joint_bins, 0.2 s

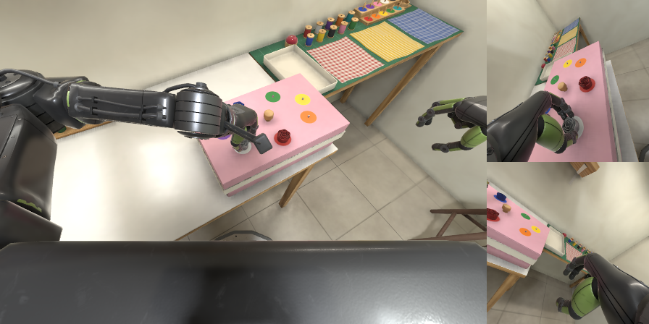R joints 119 120 -107 131 84 -54 -4, 342 -419 218, 26 1 -96, 93 25 26, 43, tips 15 18 124, 24 76 125, 6 76 125, -10 40 66, -21 39 59. L joints 80 29 -87 131 47 -81 72, 368 -2 151, 0 0 -100, -86 51 0, 26, tips 15 -26 124, 24 -65 125, 6 -69 125, -10 -44 55, -22 -42 51. Torso joints 400. Base. Head 0 62. Camera 85 -2 569, 47 0 -88, 0 -100 0

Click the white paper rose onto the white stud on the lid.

128 128 128 128 128 128 128 115 128 128 128 128 128 128 128 128 128 128 128 128 128 128 128 126 128 126 127 125 129 128 28 128 128 128 128 128 128 128 128 128 128 128 128 128 128 128 128 128 128 128 128 128
